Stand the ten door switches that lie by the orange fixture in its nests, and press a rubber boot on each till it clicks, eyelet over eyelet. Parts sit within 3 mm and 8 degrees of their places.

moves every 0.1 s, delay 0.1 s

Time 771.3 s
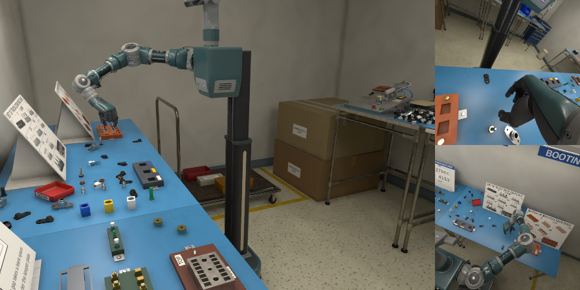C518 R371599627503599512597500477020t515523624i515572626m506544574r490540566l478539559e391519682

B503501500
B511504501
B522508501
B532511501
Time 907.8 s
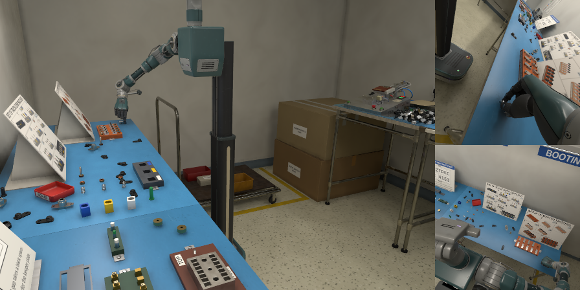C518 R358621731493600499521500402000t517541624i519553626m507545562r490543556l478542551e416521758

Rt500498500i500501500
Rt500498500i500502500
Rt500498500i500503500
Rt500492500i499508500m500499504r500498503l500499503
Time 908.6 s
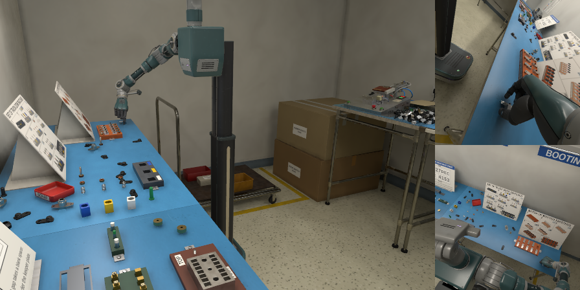C518 R358621731493600499521500402016t516525625i516569626m507544569r490540562l479540556e416521758

Rm500499503r500500502l500500502
Rm500500502r500500502l500500502
Rr500500502
Rm500500501r500500502
hold
R502493499
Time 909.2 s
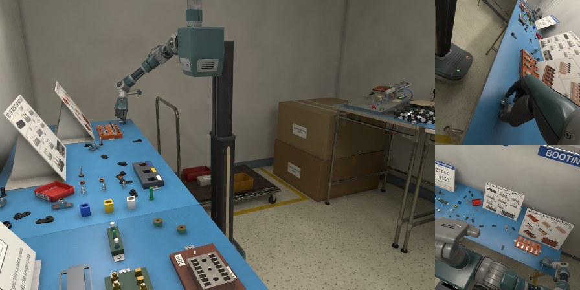C518 R358621731493600499521500402020t515522625i516571626m507544574r490540565l478539559e416521758

R502482499
R501479499501495498500
R499486500501485496500
R497494500502475494500
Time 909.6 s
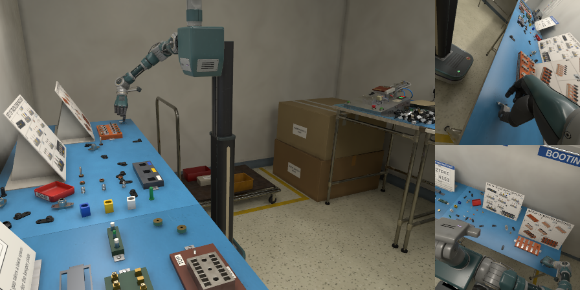C518 R359615731494600499523500403020t515522625i516571626m507543574r490540566l478539559e416517759

R496497500503468493500
R496498499505465493500
R497498498506464493500
R497497497507464494500
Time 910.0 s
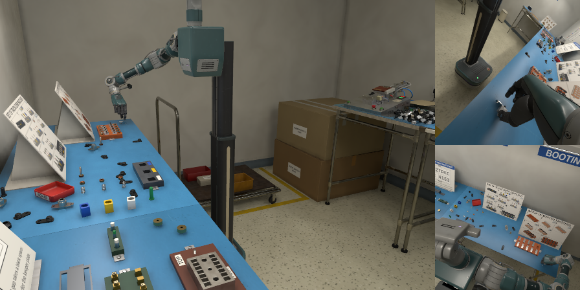C518 R357614732503600502561500421020t515522625i516571626m507543574r490540566l478539559e410530752

R497496498508464495500
R498497498508464496500
R498498498509464497500
R498498498509464498500
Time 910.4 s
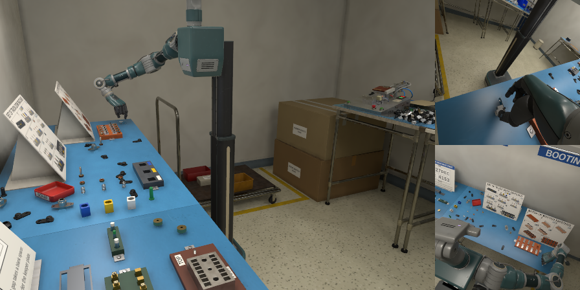C518 R355613731506599514592500462020t515522625i516571626m507543574r490540566l478539559e401535743

R498498498509464499500
R499498498508466500500
R500498498507470501500
R501499499506476501500
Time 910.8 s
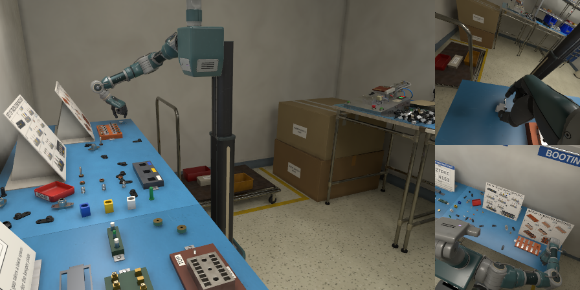C518 R353612731497596527599500513020t515522625i516571626m507543574r490540566l478539559e399535740

R501500499505482501500
R501502499503488501500
R501504499
R501505500
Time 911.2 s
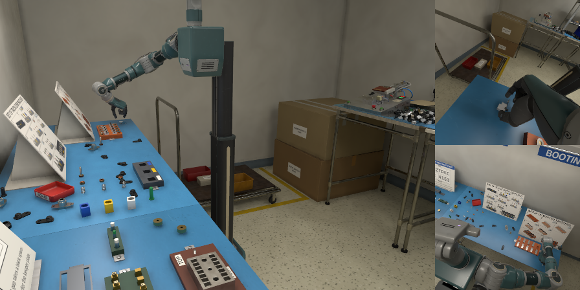C518 R353612731487594531592500540020t515522625i516571626m507543574r490540566l478539559e399534741

R502504500
R502502499
R502500499
hold
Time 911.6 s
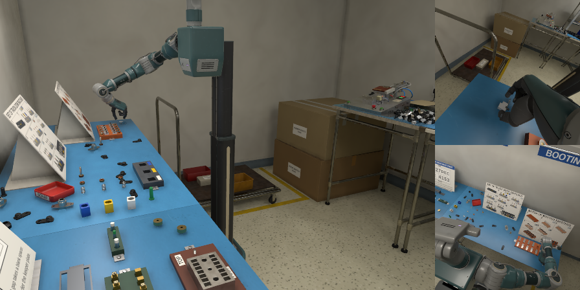C518 R353614731487594531591499541020t515522625i516571626m507543574r490540566l478539559e399535740

hold
R502501500500506501500
R503505501500512501500
R503510501500510500500
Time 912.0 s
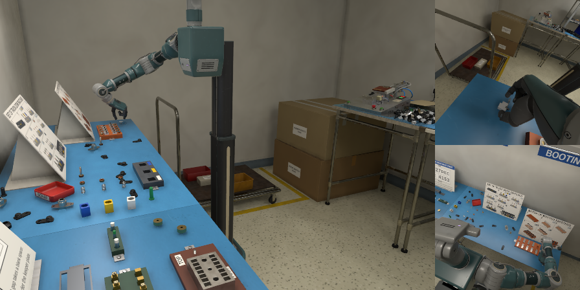C518 R353615731488594532593500536020t515522625i516571626m507543574r490540566l478539559e399535740

R502513500
R502512499
R501508499
R501504499
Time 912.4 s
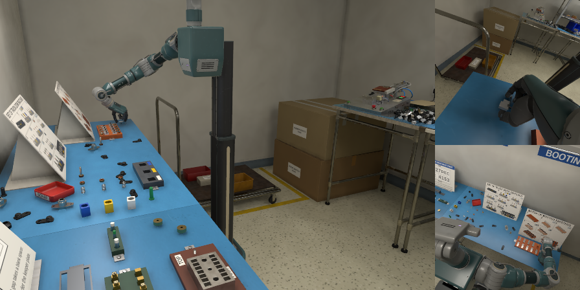C518 R353620732490594533596500530020t515522625i516571626m507543574r490540566l478539559e398538738

hold
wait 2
Rt500507500i500493500
hold
Ri500493499
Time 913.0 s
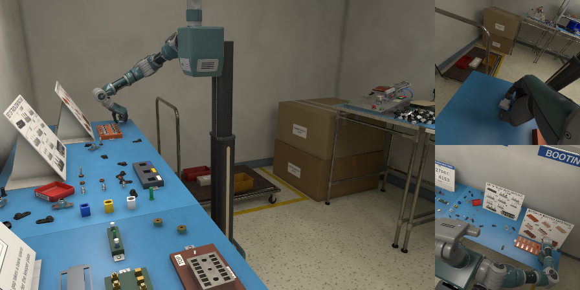C518 R353621731490594533595500530018t515524625i516570626m507543574r490540566l478539559e398539737

Rt500505499i500492499
Rt500505500
Rt500502499i500498499
Rt501508498i501494498m500500499r500500499l501500499
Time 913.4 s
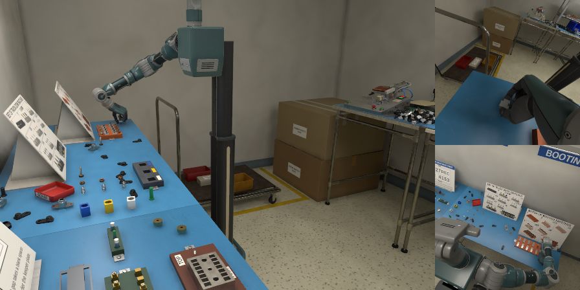C518 R353621732490594533595500530009t515529625i515562626m507543574r490540566l478539559e398539737

Rt501513496i502489496m500500497r500500497l501500497
R502492500500500501500t501515496i502487496
R502481499i502486496m500500497r500500497l500500497
R506475491495501499500t501514496m500500497r500500497l500500498
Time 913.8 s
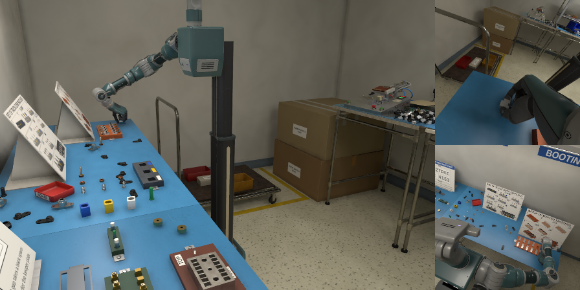C518 R353620731490594533595500530007t515531624i516562625m507543572r490540563l479539557e398538738

R513479477486503496500i502486495m500500497r500500497l500500498
R520486463477505494500m500500497r500500497l501501498
R525490452470507492500
R529492446466508492500m500500497r500501497l500501498
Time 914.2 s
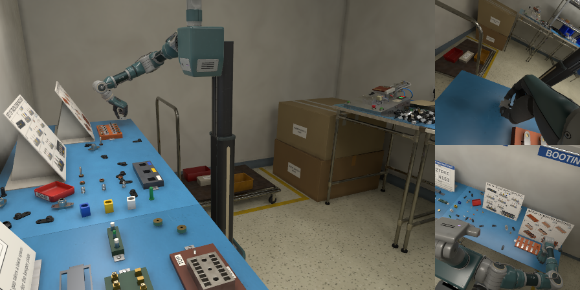C518 R358612722495599516597501526007t515531624i515561625m507544568r490540560l479540554e401534743

R530493444466509494500
R531495444467510495500m500500497l500501498
R531497443467512496500r499501499
R531499443469514498500
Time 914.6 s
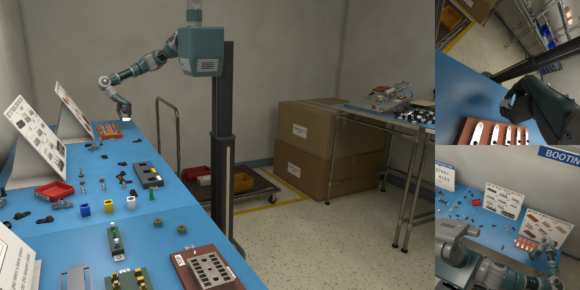C518 R370609698503595469599501513007t515531624i515561625m507544565r491541557l479541552e406532748

R532500443471515500500m500501499r499501499l500500499
R533501442473516501500
R533502441476519502500
R534504440479521504500
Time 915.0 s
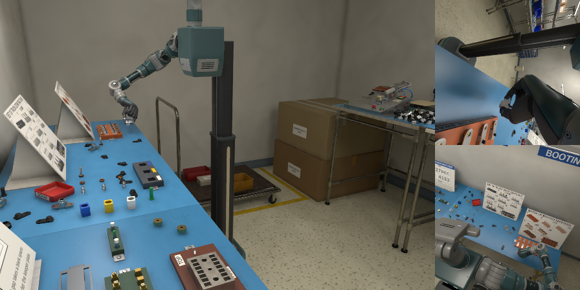C518 R382608673494575434600501492007t515531624i515561625m507545563r490542556l478541551e412532752

R534505440481523505500
R535506439484524506500
R535507439487526506500
R535507438489528506500
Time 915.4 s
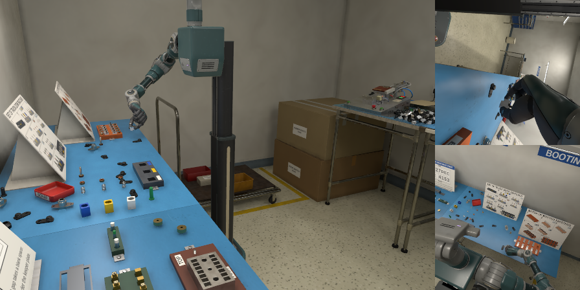C518 R395609648466554423592501461007t515531624i515561625m507545563r490542556l478541551e420538754

R534508437491530506500
R533508437493531506500
R533508437495532505500
R531509440497530504500
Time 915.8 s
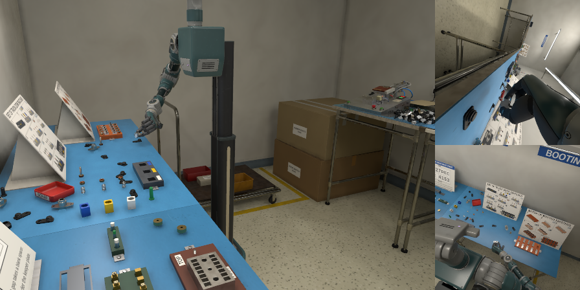C518 R407612623433541438568500427007t515531624i515561625m507545563r490542556l478541551e429558745

R529510445498528504500
R525510455499523503500
R519509466500518502500
R511510479500511501500
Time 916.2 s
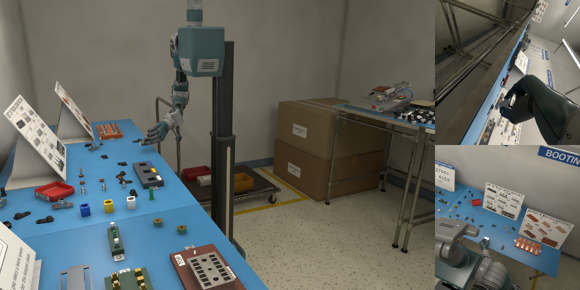C518 R418615602412535468534500406007t515531624i515561625m507545563r490542556l478541551e449581720

R505513490
R501512497500501500500
R500507499
hold
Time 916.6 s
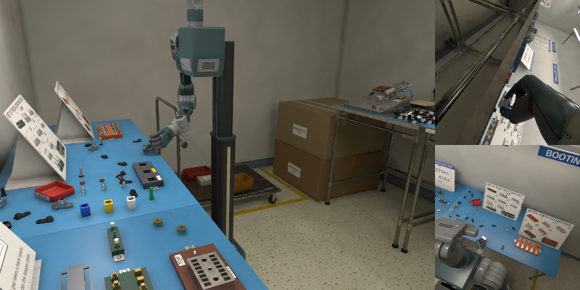C518 R420620597409534477524500403007t515531624i515561625m507545563r490542556l478541551e457585712

hold
hold
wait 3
R500501499
hold
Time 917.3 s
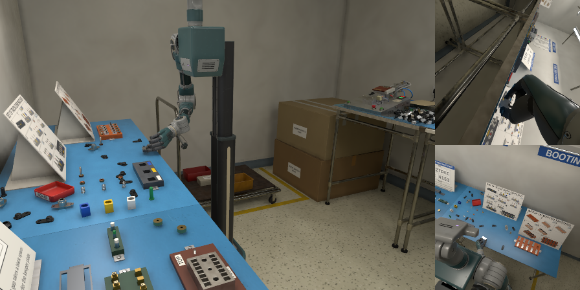C518 R420620597409534477524500403007t515531624i515561625m507545563r490542556l478541551e457585711

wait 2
R501501499
R501502499
R501504499
R500504499
